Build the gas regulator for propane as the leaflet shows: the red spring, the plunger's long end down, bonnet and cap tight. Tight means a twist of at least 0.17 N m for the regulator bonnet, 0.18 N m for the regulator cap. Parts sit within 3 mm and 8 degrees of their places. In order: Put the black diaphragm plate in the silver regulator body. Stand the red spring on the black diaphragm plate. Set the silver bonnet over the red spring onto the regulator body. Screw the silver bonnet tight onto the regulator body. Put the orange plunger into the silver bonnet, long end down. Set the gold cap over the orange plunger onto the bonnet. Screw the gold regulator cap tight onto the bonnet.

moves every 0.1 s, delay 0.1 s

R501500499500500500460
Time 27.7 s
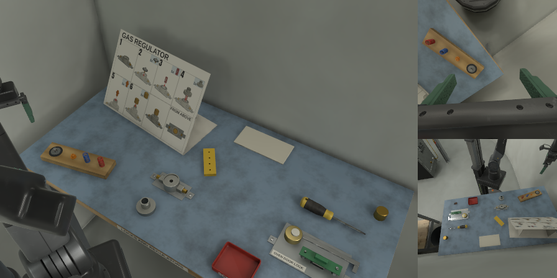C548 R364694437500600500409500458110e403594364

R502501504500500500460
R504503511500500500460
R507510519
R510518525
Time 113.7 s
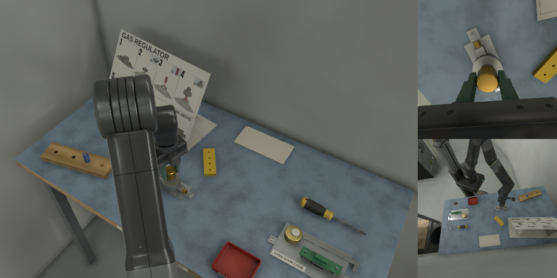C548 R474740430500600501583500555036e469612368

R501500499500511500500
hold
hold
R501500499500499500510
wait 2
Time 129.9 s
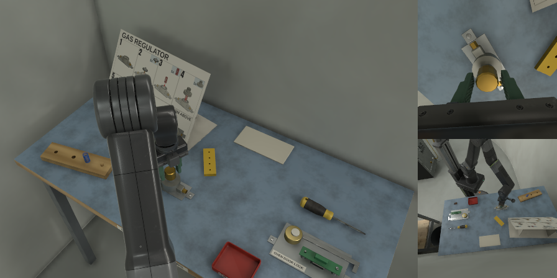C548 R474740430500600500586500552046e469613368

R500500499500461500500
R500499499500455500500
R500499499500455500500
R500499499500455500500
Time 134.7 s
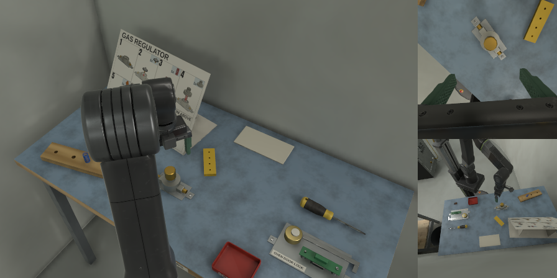C548 R475709420500600500591500540110e474598344

hold
hold
hold
hold
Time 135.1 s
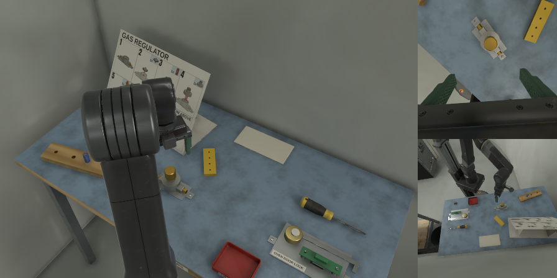C548 R475709420500600500591500540110e474598344

hold
hold
hold
hold
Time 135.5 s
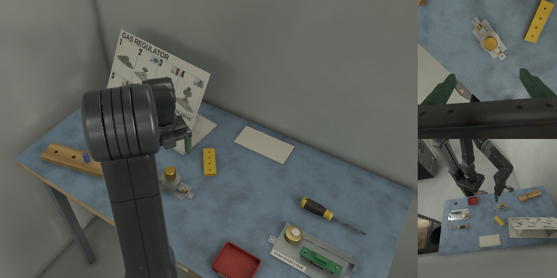C548 R475709420500600500591500540110e474598344

done
